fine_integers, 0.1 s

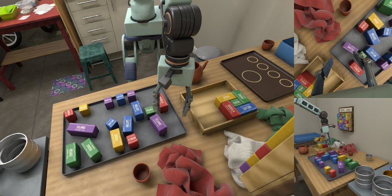R 648 108 907, 12 -6 -99, -18 -98 4, 80. Camera 982 67 1352, -65 -7 -75, -2 100 -8
64821,10771,90660,30694,-2809,1959,8049

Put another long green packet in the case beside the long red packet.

66752,5728,90600,30298,-4454,2441,8049
